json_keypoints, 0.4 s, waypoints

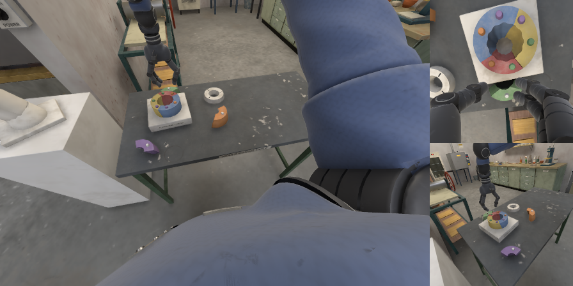R 840 -26 140, -1 -1 -100, 33 94 -1, 52, tips 0 -38 177, 15 37 178, -15 36 178. Base. Camera 123 -27 578, 52 -19 -83, -34 -94 0
{"arm": {"points": [841.0, -24.9, 259.6, 827.8, -59.9, 139.9, 851.8, 8.4, 139.3], "thumb": [0.0, -38.4, 176.8], "index": [15.2, 36.9, 178.4], "middle": [-15.2, 36.1, 177.8]}, "base": [0.0, 0.0, 0.000]}

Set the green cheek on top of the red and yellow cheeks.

{"arm": {"points": [878.1, -25.8, 239.8, 846.1, -44.3, 120.1, 908.6, -8.5, 119.5], "thumb": [0.0, -38.4, 176.9], "index": [15.2, 36.8, 178.4], "middle": [-15.2, 36.2, 177.8]}}
